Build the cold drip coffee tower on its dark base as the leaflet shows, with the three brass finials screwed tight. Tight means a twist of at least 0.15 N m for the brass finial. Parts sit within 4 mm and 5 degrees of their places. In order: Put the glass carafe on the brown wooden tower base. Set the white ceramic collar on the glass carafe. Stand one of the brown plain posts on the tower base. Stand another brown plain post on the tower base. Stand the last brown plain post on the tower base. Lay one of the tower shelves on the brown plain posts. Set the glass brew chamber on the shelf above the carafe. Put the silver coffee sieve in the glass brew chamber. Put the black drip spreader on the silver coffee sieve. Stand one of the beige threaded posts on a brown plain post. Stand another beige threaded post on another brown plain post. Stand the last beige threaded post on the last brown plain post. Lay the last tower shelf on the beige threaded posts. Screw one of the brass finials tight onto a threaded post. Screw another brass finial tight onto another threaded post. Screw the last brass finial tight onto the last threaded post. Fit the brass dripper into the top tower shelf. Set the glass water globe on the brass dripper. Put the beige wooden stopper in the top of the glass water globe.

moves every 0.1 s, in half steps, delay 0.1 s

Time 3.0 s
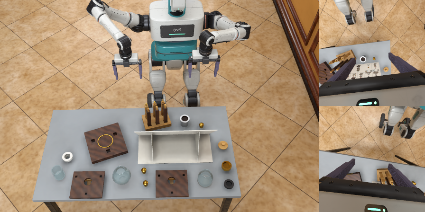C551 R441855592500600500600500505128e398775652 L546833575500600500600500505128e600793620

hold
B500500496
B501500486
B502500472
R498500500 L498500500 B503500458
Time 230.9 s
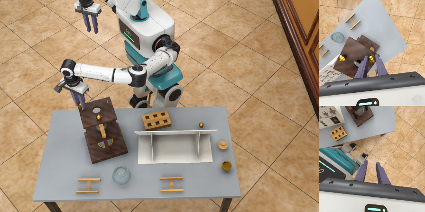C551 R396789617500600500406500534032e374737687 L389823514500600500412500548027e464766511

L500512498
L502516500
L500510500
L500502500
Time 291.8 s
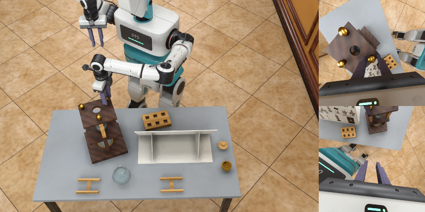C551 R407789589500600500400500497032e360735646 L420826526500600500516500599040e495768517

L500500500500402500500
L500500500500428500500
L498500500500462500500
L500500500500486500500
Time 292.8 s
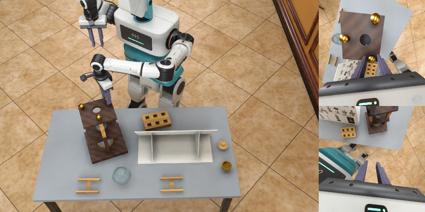C551 R407789589500600500400500497032e360735646 L420826526500600500444500583040e495765518

hold
hold
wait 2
L500504500
L500508500500508500500
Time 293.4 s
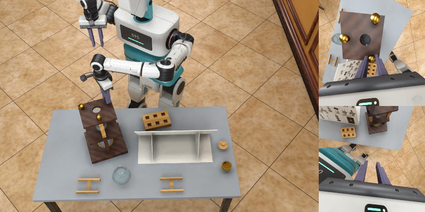C551 R407789589500600500400500497032e360735646 L420826526500600500444500583027e495765518

L500508500500546500500
L500508500500586500500
L500508500500604500500
L500508500500608500500
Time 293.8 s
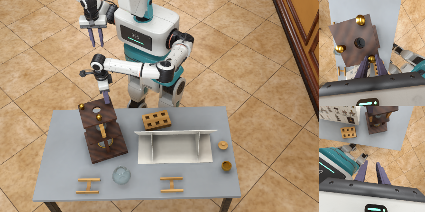C551 R407789589500600500400500497032e360735646 L420826526500600500485500599027e495766518

L500508500502608500500
L500508500502608500500
L500510500500608500500
L500510500500608500500
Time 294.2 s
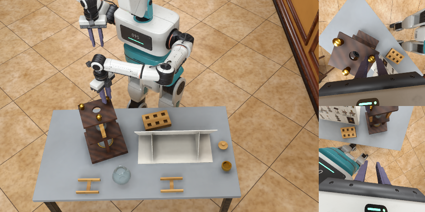C551 R407789589500600500400500497032e360735646 L420826526500600500570500571027e494770517

L500510500500608500500
L500510500500608500500
L500510500500608500500
L500510500500608500500e496504500
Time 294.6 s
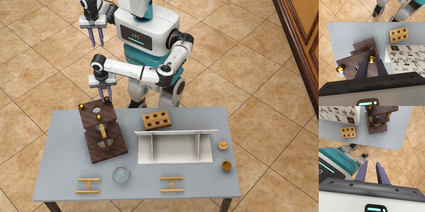C551 R407789589500600500400500497032e360735646 L420826526500600500600500507027e494772517

L500510500500608500500
L500510500500608500500
L500510500500608500500
L500510500500608500500
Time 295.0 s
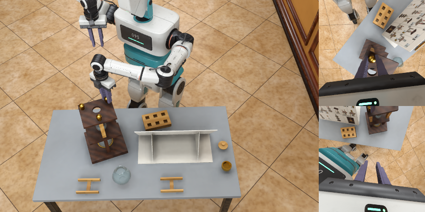C551 R407789589500600500400500497032e360735646 L420826526500600500573500432027e494773517

L500510500500608500500
L500510500500600500500
L500510500500562500500
L498510500500522500500
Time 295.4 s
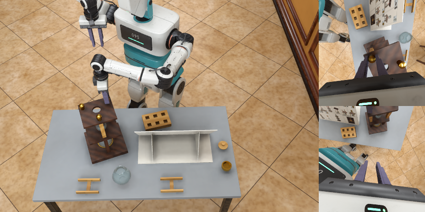C551 R407789589500600500400500497032e360735646 L420826526500600500507500400027e493774516

hold
hold
L500500500
hold
hold
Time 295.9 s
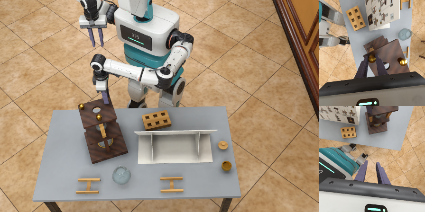C551 R407789589500600500400500497032e360735646 L420826526500600500503500400027e493775516

hold
L498500500500500500515
L498500500500500500513
hold
hold
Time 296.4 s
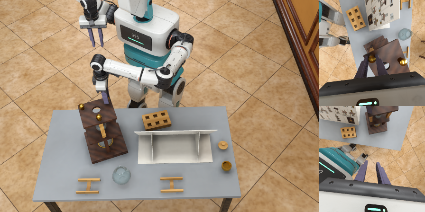C551 R407789589500600500400500497032e360735646 L420826526500600500503500400041e493774517

L500502500500496500500
L502504500500464500500
L502506498500422500500
L500504498500400500500
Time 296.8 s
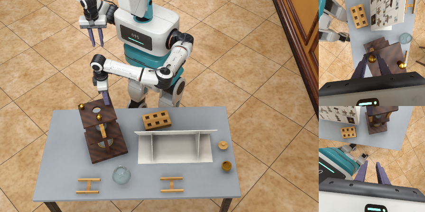C551 R407789589500600500400500497032e360735646 L420827526500600500532500405040e493775516

L500502500500394500500
L500500502500394500500
L500500500502394500500
L500500500502394500500
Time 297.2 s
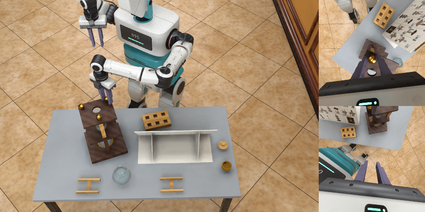C551 R407789589500600500400500497032e360735646 L420827526500600500591500459040e493773517

L500500500500394500500
L500500500500394500500
L500498500500394500500e502484502
L500498500500394500500
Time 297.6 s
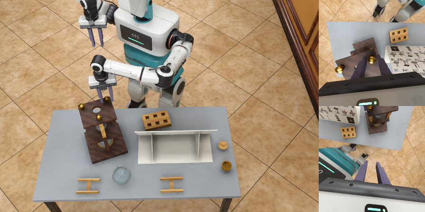C551 R407789589500600500400500497032e360735646 L420827526500600500592500539040e494771517

L500500500500394500500
L500500500500394500500
L500498500500394500500
L500500500500394500500
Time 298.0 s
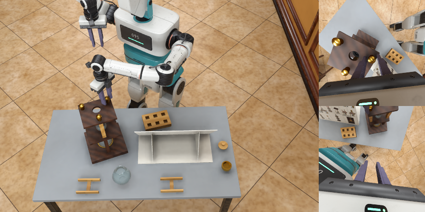C551 R407789589500600500400500497032e360735646 L420827526500600500544500590040e494770517

L500500500500394500500
L500498500500394500500
L500498500500394500500
L500500500500394500500
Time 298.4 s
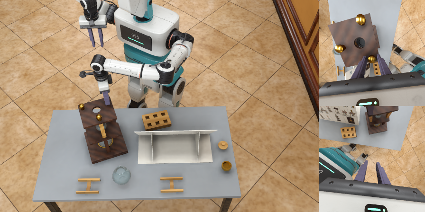C551 R407789589500600500400500497032e360735646 L420826526500600500464500593040e495768517

L500500500498394500500e506482505
L500500500498394500500
L500500500500394500500
L500498500500394500500
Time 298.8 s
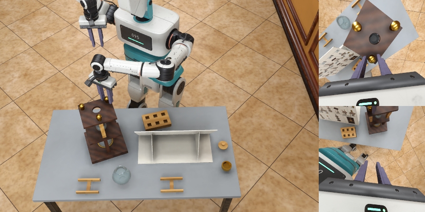C551 R407789589500600500400500497032e360735646 L420827526500600500407500537040e495764518

L500498500500394500500
L500500500500394500500
L500500500500394500500
L500500500500394500500e501478508
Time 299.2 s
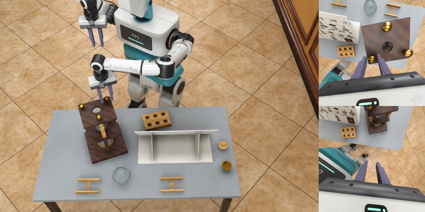C551 R407789589500600500400500497032e360735646 L420826526500600500414500449040e495761520

L500498500500398500500
L500498500500426500500
L500500500500460500500
L500500500500484500500
